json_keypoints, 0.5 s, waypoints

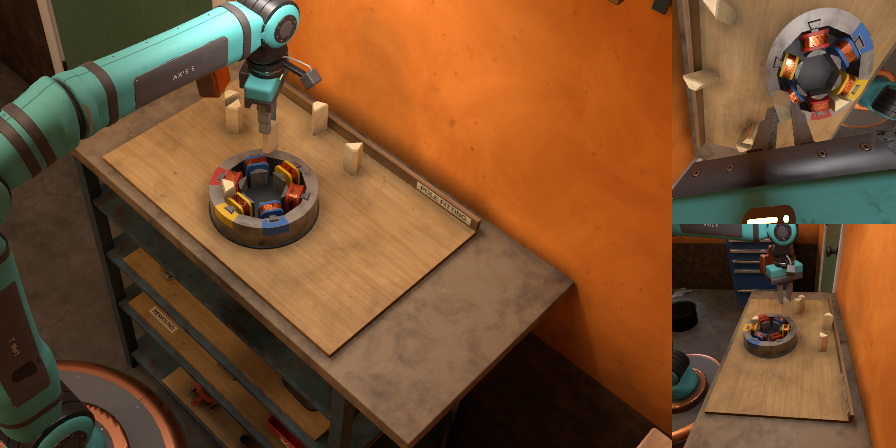R 588 176 161, 0 0 -100, -67 -74 0, 20. Camera 119 -855 1197, 34 56 -76, 88 -47 5
{"arm": {"points": [588.4, 175.8, 281.2, 601.3, 191.2, 161.2, 574.5, 161.4, 161.2]}}

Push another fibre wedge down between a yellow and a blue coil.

{"arm": {"points": [594.5, 162.2, 275.4, 601.0, 169.3, 155.4, 587.6, 154.4, 155.4]}}
